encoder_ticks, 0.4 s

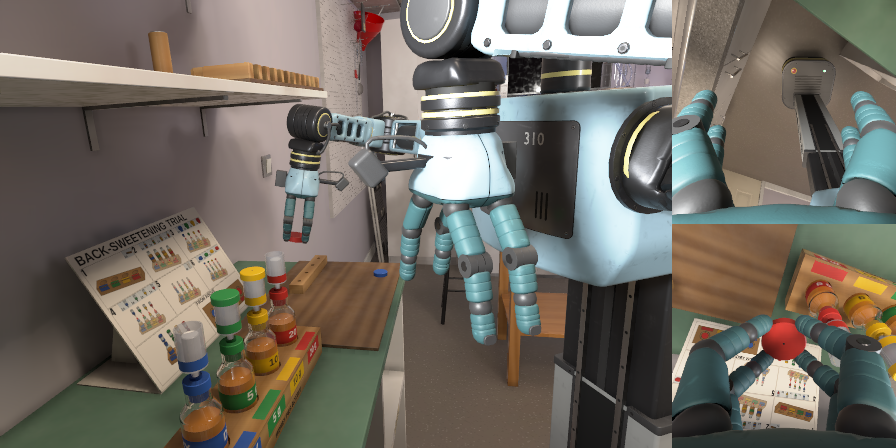R joints 73 89 -62 132 -92 92 145, 385 -333 254, 20 -4 -98, 20 98 0, 19, tips 19 -17 130, 19 17 130, -19 18 130, -19 -18 130. L joints 116 64 -88 131 -65 101 -20, 331 200 331, 0 0 -100, 0 -100 0, 112, tips 19 66 131, 19 -66 131, -19 -66 131, -19 66 131. Torso joints 830. Base. Camera 517 514 485, -24 -94 -25, -96 26 -6
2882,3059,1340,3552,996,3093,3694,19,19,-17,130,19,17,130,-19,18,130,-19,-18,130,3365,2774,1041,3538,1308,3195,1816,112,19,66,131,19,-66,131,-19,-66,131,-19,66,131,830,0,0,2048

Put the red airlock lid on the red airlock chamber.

2953,2829,1288,3445,945,3163,3792,4,19,-8,127,20,3,124,-18,3,125,-18,-3,125,3365,2775,1042,3540,1310,3195,1818,112,19,66,131,19,-66,131,-19,-66,131,-19,66,131,830,0,0,2048
